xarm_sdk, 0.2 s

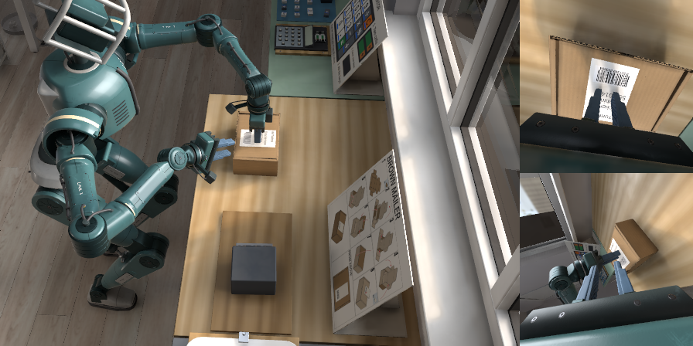R 445 -129 190, 64 64 -42, -30 -29 -91, 28. L 526 27 85, 1 1 -100, 2 100 1, 19. Base. Camera 570 -1286 1417, -2 66 -75, 100 5 2
right.set_servo_cartesian([445.2, -129.0, 190.1, -114.7, 0.2, -45.0])
right.set_gripper_position(216)
left.set_servo_cartesian([526.0, 27.2, 84.6, 179.6, 0.3, 179.0])
left.set_gripper_position(146)
base.move(0.0, 0.0, 0.0)

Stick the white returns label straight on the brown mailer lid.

right.set_servo_cartesian([445.3, -128.8, 190.1, -114.7, 0.2, -45.0])
left.set_servo_cartesian([507.6, 27.3, 91.6, 179.5, 0.0, 179.0])
